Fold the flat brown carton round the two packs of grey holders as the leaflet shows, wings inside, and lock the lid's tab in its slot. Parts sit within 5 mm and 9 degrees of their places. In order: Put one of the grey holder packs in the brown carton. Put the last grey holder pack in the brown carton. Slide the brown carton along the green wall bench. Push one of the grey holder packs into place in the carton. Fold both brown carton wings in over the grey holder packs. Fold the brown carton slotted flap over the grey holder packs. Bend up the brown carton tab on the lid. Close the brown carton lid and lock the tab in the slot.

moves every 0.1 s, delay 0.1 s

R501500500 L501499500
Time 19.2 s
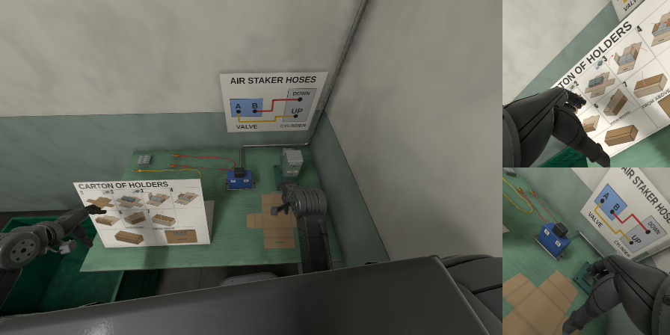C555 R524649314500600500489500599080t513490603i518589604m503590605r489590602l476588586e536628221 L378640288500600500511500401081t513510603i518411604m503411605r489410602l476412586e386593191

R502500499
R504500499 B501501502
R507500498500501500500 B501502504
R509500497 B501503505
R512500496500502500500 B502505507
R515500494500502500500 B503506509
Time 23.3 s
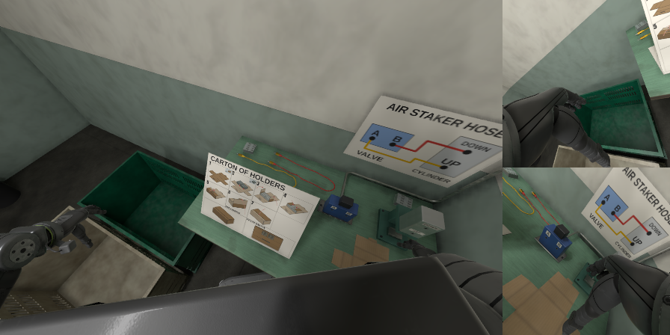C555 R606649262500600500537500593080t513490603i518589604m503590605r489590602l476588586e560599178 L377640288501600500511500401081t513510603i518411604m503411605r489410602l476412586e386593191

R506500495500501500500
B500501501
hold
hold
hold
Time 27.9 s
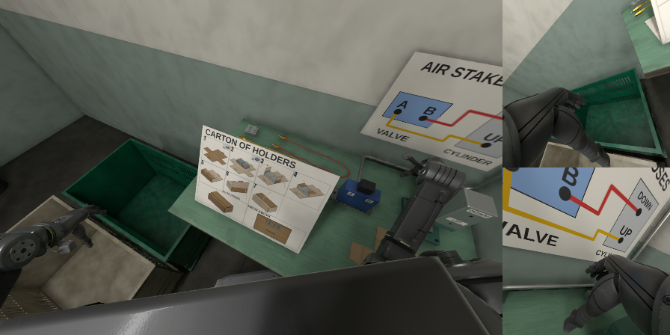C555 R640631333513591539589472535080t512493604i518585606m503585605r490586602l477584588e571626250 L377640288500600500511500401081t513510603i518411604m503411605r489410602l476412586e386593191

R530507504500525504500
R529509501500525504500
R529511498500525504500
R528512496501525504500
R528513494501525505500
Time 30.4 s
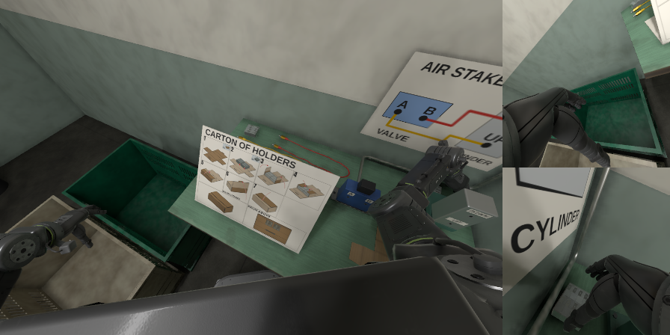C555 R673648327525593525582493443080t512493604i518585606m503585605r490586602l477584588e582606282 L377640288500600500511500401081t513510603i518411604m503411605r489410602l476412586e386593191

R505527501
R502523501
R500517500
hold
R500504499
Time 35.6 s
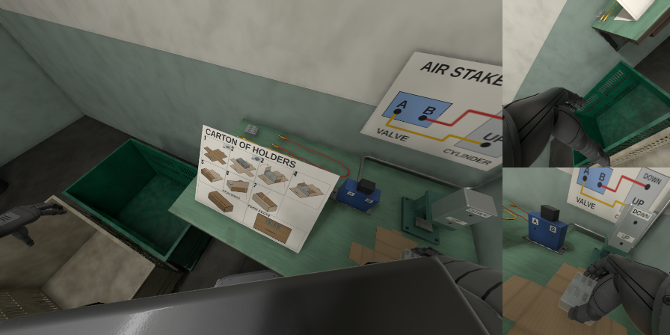C555 R613648260474593525552492585056t513505605i518575606m504574605r490574602l476573592e566592175 L345633287482598507466501406081t513510603i518411604m503411605r489410602l476412586e376583199

R502515493 L484496500501507504500
L492498500
R501503499
hold
hold
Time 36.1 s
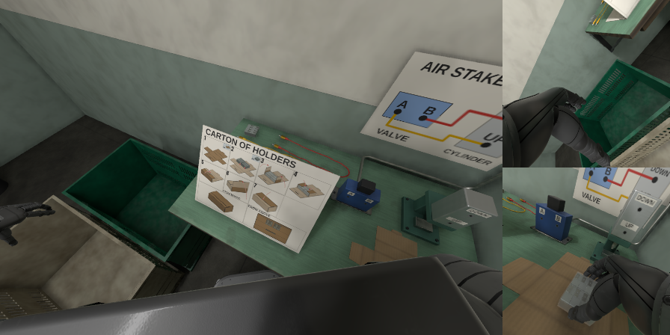C555 R613654255472593522548493588056t513505605i518575606m504574605r490574602l476573592e563597177 L338632287478597511457500410081t513510603i518411604m503411605r489410602l476412586e375582201

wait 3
R501501501
hold
hold
R501500501
hold
hold
R500504500500498500500
R499508500500497500500
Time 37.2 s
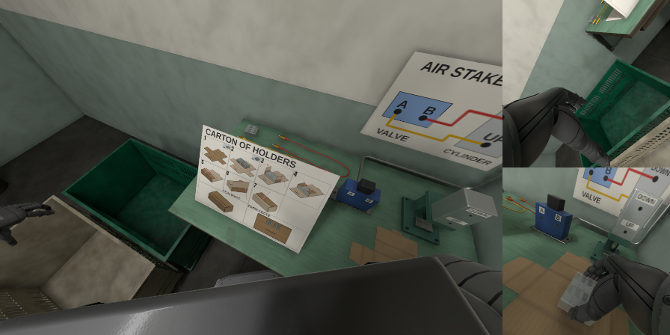C555 R613654256472593522548493588056t513505605i518575606m504574605r490574602l476573592e563597177 L338632287478597511457500410081t513510603i518411604m503411605r489410602l476412586e375582201

R499509499500497500500
R500508500
R500506500
R500505500t501521498i499490500m500493499r500496500
Rt500507500i500497500m500497500r500499500
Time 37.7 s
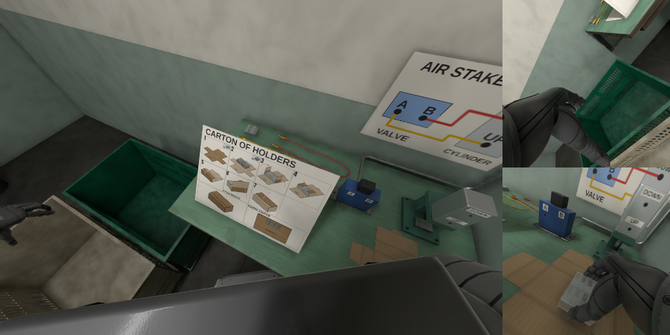C555 R613657255472593522545493589056t513505605i518575606m504574605r490574602l476573592e563598178 L338632287478597511457500410081t513510603i518411604m503411605r489410602l476412586e375582201

Rt500499500i500501500m500501500r500501500
Rt499499500i500501500m500501500r500502500l500501500
Rt499499500i500502500m500502500r500502500l500502500
Rt500498500i500502500m500502500r500503500l500503499
Rt500493500i500506500m500506500r500506500l500506497
Rt500492500i500506500m500507500r500507500l500507497
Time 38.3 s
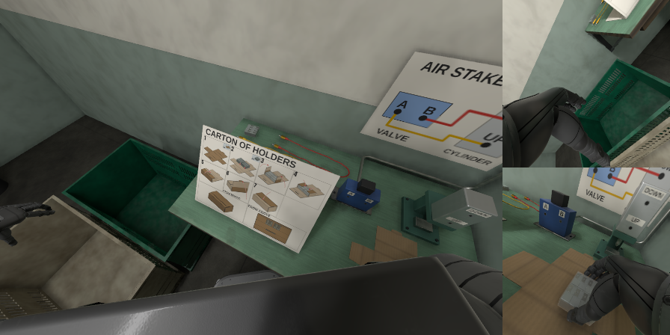C555 R613658255472593522545493589062t513502605i518578606m503577606r490577602l476575592e563598178 L338632287478597511457500410081t513510603i518411604m503411605r489410602l476412586e375582201

hold
Rl500506497
R501499501r500501500
R501493501
R501484501
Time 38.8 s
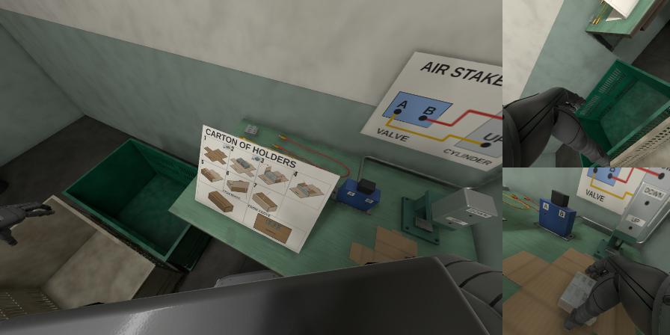C555 R613657255472593522545493589077t513494605i518584606m503584606r490584602l477580590e563598178 L338632287478597511457500410081t513510603i518411604m503411605r489410602l476412586e375582201

R501469500
R500458500e496491493
R500464500e494497496
hold
hold
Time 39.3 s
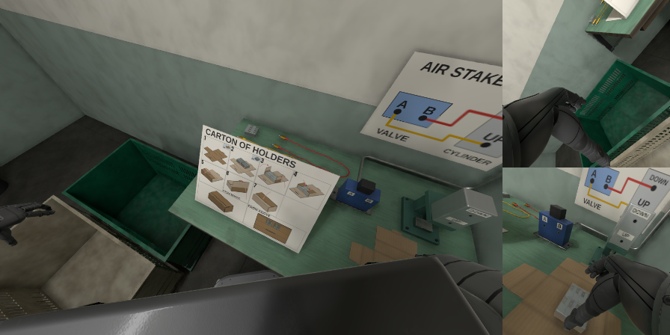C555 R613646255472594521545493589077t513494605i518584606m503584606r490584602l477581589e563595176 L338632287478597511457500410081t513510603i518411604m503411605r489410602l476412586e375582201

hold
hold
hold
B500501496
B500503488
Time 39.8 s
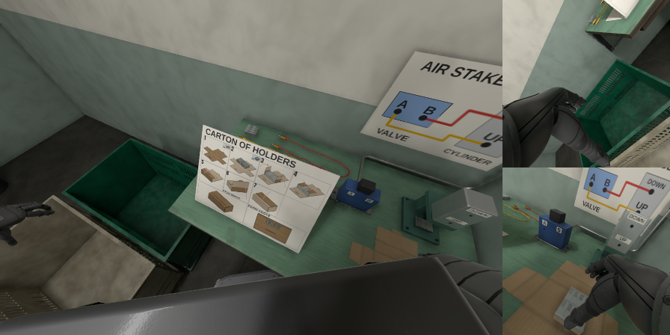C555 R613644255472593522545493589077t513495605i518584606m503584606r490584602l477581589e562595176 L338632287478597511457500410081t513510603i518411604m503411605r489410602l476412586e375582201

B500505479
B500508470
B501510462
B501511455
B501513448
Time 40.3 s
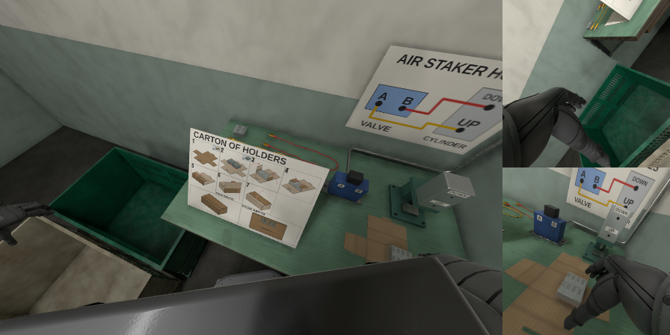C555 R613644255472593522545493589077t513495605i518584606m503584606r490584602l477582589e563595177 L338632287478597511457500410081t513510603i518411604m503411605r489410602l476412586e376582199

R501500501 B501515441
B501516435
B501517430
B501519426
B502520423
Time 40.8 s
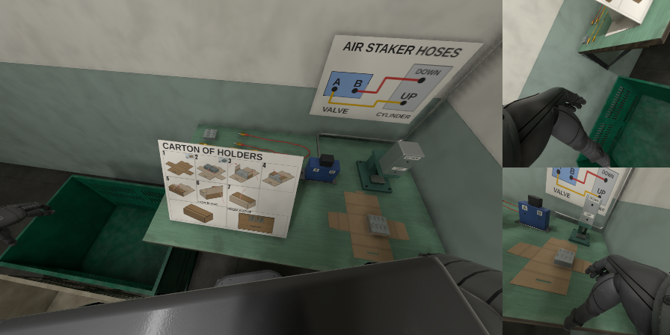C555 R613644255472593522545493589077t513495605i518584606m503584606r490584602l477582589e564595178 L338632287478597511457500410081t513510603i518411604m503411605r489410602l476412586e376582198

B502520420
B502520418
B501520418
B501520418
B502520419
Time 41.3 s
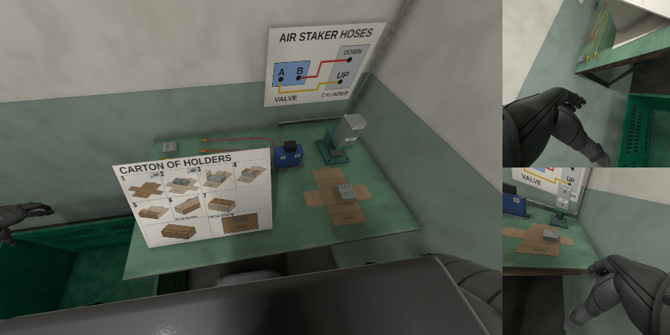C555 R613643255472593522545493589077t513495605i518584606m503584606r490584602l477582589e565595178 L338632287478597511457500410081t513510603i518411604m503411605r489410602l476412586e377582198

B502520422
B502519426
B501518429
B501516434
B501515440
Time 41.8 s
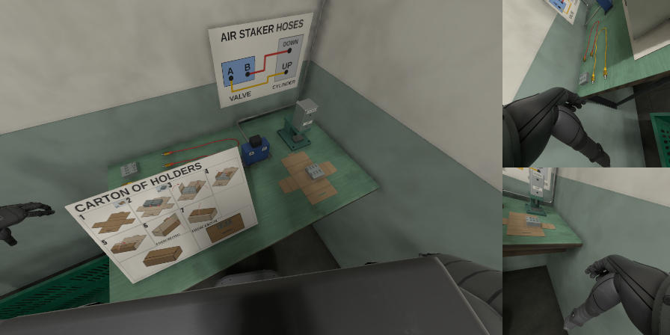C555 R613643255472593522545493589077t513495605i518584606m503584606r490584602l477582589e565595178 L338632287478597511457500410081t513510603i518411604m503411605r489410602l476412586e377582198

B501514446
B501512453
B500510461
B500508469
B500505477
